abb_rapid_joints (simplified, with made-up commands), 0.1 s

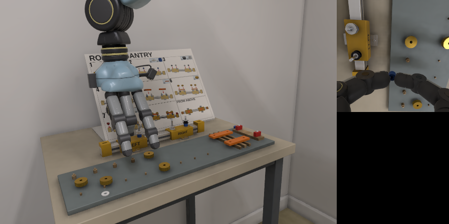R joints 33 61 23 73 -26 52 -133, 833 -271 75, -1 1 -100, -64 77 1, 5, tips 0 -16 158, 30 113 167, 0 12 160, -30 111 167. Torso joints 620. Camera 618 261 272, 18 -95 -26, -98 -17 -5
MoveAbsJ [32.7,60.8,23.4,73.0,-25.7,51.9,-133.4], v10, fine, tool0;
g_MoveTo 5.4;
Set_thumb [0.0,-16.4,158.2];
Set_index [30.3,112.6,166.5];
Set_middle [0.0,12.3,160.0];
Set_ring [-30.3,111.0,167.4];
Set_torso [620.2];

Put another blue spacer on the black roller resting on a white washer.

MoveAbsJ [33.9,63.2,23.9,66.0,-25.5,56.1,-137.0], v300, fine, tool0;
g_MoveTo 1.8;
Set_thumb [0.0,-15.3,157.3];
Set_index [30.3,112.3,166.7];
Set_middle [0.0,10.3,159.1];
Set_ring [-30.3,111.0,167.1];
